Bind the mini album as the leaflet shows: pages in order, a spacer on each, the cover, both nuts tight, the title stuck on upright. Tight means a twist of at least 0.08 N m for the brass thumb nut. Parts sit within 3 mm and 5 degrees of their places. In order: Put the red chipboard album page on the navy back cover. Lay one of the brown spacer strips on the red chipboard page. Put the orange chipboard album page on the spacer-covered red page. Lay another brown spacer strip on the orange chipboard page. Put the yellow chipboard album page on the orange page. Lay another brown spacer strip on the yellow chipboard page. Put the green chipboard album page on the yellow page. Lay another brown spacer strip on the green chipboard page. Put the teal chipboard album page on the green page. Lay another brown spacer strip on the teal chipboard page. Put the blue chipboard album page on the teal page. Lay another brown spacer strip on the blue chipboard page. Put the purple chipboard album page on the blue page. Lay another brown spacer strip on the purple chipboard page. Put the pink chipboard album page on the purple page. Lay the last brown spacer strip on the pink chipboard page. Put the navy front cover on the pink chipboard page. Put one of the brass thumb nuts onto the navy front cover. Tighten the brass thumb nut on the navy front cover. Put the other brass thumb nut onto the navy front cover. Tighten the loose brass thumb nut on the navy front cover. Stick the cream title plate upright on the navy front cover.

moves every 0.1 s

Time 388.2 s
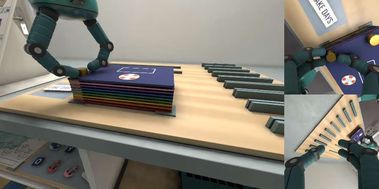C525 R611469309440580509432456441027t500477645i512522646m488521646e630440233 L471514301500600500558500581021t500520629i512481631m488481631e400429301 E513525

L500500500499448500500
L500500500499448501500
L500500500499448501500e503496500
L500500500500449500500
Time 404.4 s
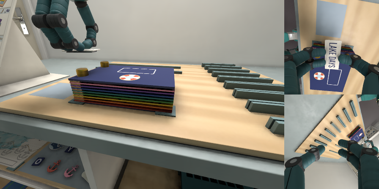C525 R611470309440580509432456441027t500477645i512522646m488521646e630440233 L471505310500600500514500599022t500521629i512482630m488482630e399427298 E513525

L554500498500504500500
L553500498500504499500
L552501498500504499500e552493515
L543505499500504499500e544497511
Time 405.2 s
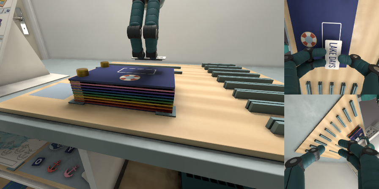C525 R611470309440580509432456441027t500477645i512522646m488521646e630440233 L502509309500600499523501597021t500521629i512482630m488482630e431424310 E513525

hold
L500500500500500499500
hold
Lm500503499
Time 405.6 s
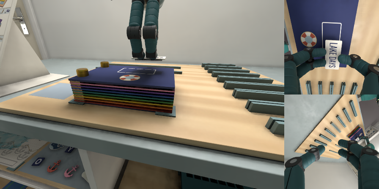C525 R611470309440580509432456441027t500477645i512522646m488521646e630440233 L502509309501600499523500597021t500520629i512482630m488482630e430425310 E513525

L498502500
L494504500i500502499
L489507500500500501500t500497499
L485510501i500502500
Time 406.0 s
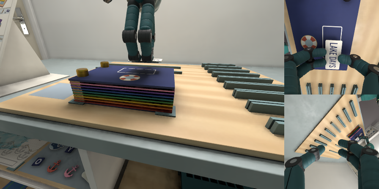C525 R611470309440580509432456441027t500477645i512522646m488521646e630440233 L499511309500600499523500597021t500520629i512483630m488483630e428425310 E513525

L487511501500499501500
L493509500
L498507499
L500505500
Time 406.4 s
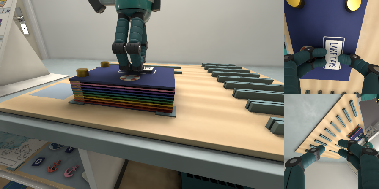C525 R611470309440580509432456441027t500477645i512522646m488521646e630440233 L495515309500600499522501598020t500520629i512483630m488483630e426427311 E513525

L500503501
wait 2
Lt500498500m500502500
Lt500503500i500496500m500496500
Lt500509502i500490501m500490501
Lt500511501i500488501m500488501
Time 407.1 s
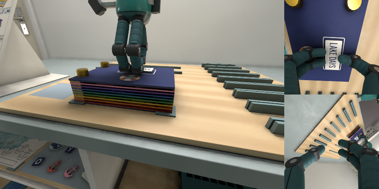C525 R611470309440580509432456441027t500477645i512522646m488521646e630440233 L495515309500600500522501598026t500522629i512480630m488479630e426427311 E513525

Lt500510501
Lt500507501i500494500m500495500
Lt500505501i500496500m500497500
Li500499500m500499500
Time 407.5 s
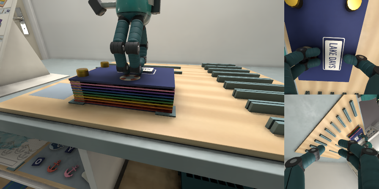C525 R611470309440580509432456441027t500477645i512522646m488521646e630440233 L495515309500600499522501598044t500532630i512470631m488471631e426427311 E513525

Lt500501502i500502500m500502500
Lt500498501i500503499m500503499
L500499500
L500497500
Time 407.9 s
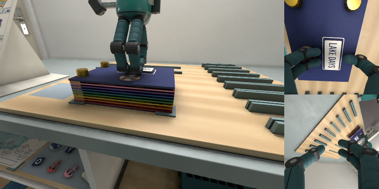C525 R611470309440580509432456441027t500477645i512522646m488521646e630440233 L495515309499600500522501598042t500531630i512472630m488473630e426427311 E513525

L500494501t500499499i500498501m500498501
L500493502501500499500
L501495501
L501497500
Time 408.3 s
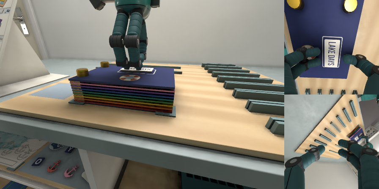C525 R611470309440580509432456441027t500477645i512522646m488521646e630440233 L496513309500600500522500598042t500530629i512471631m488471631e425426310 E513525

L500499500m500499500
hold
hold
Lt500491500i500509500m500509500
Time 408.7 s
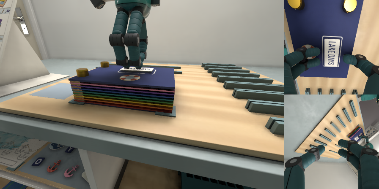C525 R611470309440580509432456441027t500477645i512522646m488521646e630440233 L496513309500600500522500598042t500530629i512471631m488471631e425426310 E513525

Lt500487500i500512500m500512500
Li500512500m500512500
Lt500493500i500505500m500505500
Lt500504500i500501500m500501500
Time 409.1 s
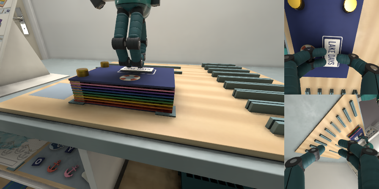C525 R611470309440580509432456441027t500477645i512522646m488521646e630440233 L495513309500600500522500598018t500517630i512483631m488482631e425426310 E513525

Lt500502498i500504498m500504498
Lt500501500i500503500m500503500
Lt500499500i500501500m500501500
Lt500493497i500505498m500505498
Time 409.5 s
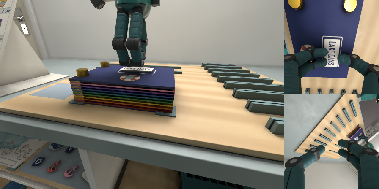C525 R611470309440580509432456441027t500477645i512522646m488521646e630440233 L495513309500600500522500598017t500519629i512485630m488485630e425426310 E513525

Lt500497500i500500501m500501500
L500501500t500497499i500502499m500502499
L500502500t500500502i500498501m500498501
L500503500
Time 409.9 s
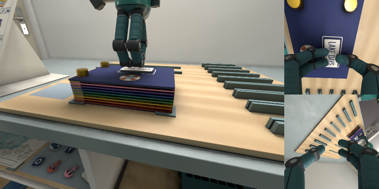C525 R611470309440580509432456441027t500477645i512522646m488521646e630440233 L495513309500600500522500598012t500516629i512486630m488486630e425427310 E513525

L500504500
L500504500
L500504500
L500504500
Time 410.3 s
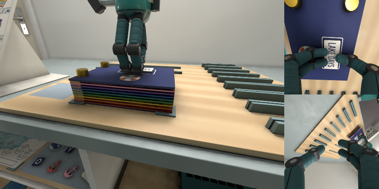C525 R611470309440580509432456441027t500477645i512522646m488521646e630440233 L496515310500600501522499598013t500516629i512485630m488485630e425427311 E513525

L500504500
L500505500499500501500
Lt500501501
Li500500501m500500501
hold
Li500500502
Lm500499502
Lt500501502
Li500499502
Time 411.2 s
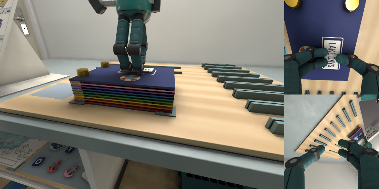C525 R611470309440580509432456441027t500477645i512522646m488521646e630440233 L496515310500600500522500598013t500516629i512485630m488486630e426428311 E513525

hold
L500502500t500511502i500489502m500489502
L500496500t500521501i500479501m500479501
L496485500t500529507i500472507m500472507
L489473500t500519507i500480507m500480507e484486489
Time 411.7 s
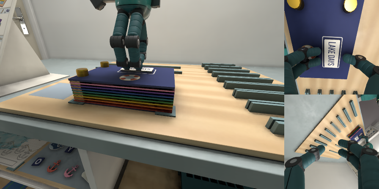C525 R611470309440580509432456441027t500477645i512522646m488521646e630440233 L495512309499600500522500598050t500535632i512467633m488467633e424426310 E513525

L480465500t500505504i500493505m500493505
L473462501t500497501i500501502m500501502
L470462501t500495500m500504500
L469462501i500502500m500502500e463500482
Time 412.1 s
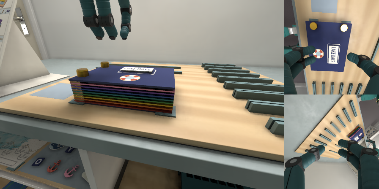C525 R611470309440580509432456441027t500477645i512522646m488521646e630440233 L484496310500600500522500598062t500539637i512460639m488461638e411421302 E513525

L468462501e464505483
L467462502t500501500i500501500e467508484
L471466502500500500500t500501501e474506485
L479475501
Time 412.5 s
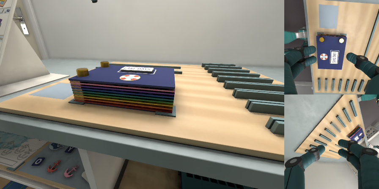C525 R611470309440580509432456441027t500477645i512522646m488521646e630440233 L471480311500600500522500598060t500539637i512461638m488461638e397424295 E513525

L488485500
hold
L499499501
hold
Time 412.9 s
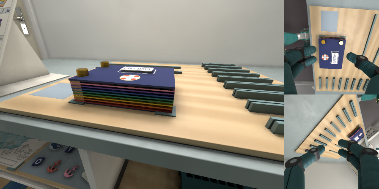C525 R611470309440580509432456441027t500477645i512522646m488521646e630440233 L468476311500600500522500598061t500539638i512462639m488461638e394424293 E513525

hold
hold
hold
hold
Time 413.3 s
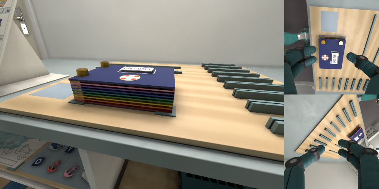C525 R611470309440580509432456441027t500477645i512522646m488521646e630440233 L468476311500600500522500598061t500539638i512462639m488461638e394424293 E513525

hold
hold
hold
hold
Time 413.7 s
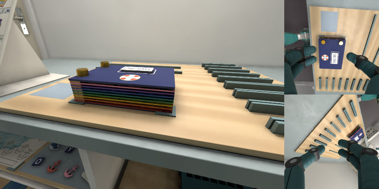C525 R611470309440580509432456441027t500477645i512522646m488521646e630440233 L468476311500600500522500598061t500539638i512462639m488461638e394424293 E513525

done
